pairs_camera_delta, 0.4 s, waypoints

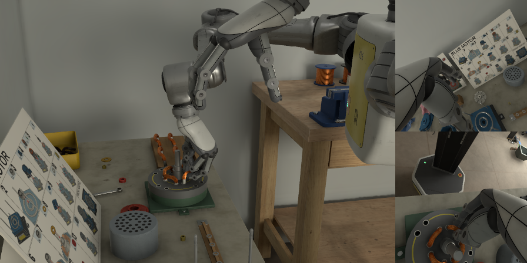R -19 96 1128, -35 79 51, 77 55 -32, 3, tips 17 40 134, 26 60 135, 7 59 136, -11 46 61. L 59 -55 693, 0 94 35, 97 -8 22, 104, tips 9 10 133, 25 -112 135, 6 -113 135, -11 -113 131. Base. Camera 566, 0 -94 -35

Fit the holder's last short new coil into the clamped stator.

R: position x=-1 y=+6 z=+2 rotation rx=+0.0 ry=+0.0 rz=+0.1 grip=+1 thumb thumb_x=+0 thumb_y=-1 thumb_z=+0 index index_x=+1 index_y=+0 index_z=+0 middle middle_x=+0 middle_y=+1 middle_z=+0 ring ring_x=+0 ring_y=+0 ring_z=+0 | L: position x=+0 y=+0 z=+0 rotation rx=-0.1 ry=+0.0 rz=+0.0 | base forward=+0 left=+0 turn_left=+0.0
